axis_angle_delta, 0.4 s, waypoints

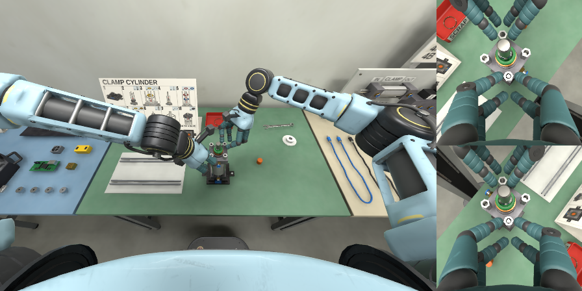R 450 -38 189, -28 36 -89, 79 61 0, 16, tips 19 -17 130, 19 15 130, -19 11 128, -19 -8 128. L 376 37 187, 27 -35 -90, -79 -61 0, 16, tips 19 15 129, 19 -17 130, -19 -9 128, -19 10 128. Base. Head 0 54. Camera 126 0 620, 58 0 -81, 0 -100 0

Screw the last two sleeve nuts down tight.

right position: 0.7 1.1 0.1; rotation: 0.01 0.00 1.00 39.1; gripper: 1.3; thumb: 0.0 0.2 0.1; index: 0.0 -0.1 0.1; middle: 0.0 0.3 0.3; ring: 0.0 -0.4 0.3
left position: -0.7 -1.1 0.1; rotation: -0.02 -0.03 1.00 39.2; gripper: 1.2; thumb: 0.0 -0.1 0.2; index: 0.0 0.4 0.1; middle: 0.0 -0.3 0.4; ring: 0.0 0.3 0.3
base: 0.0 0.0 0.0
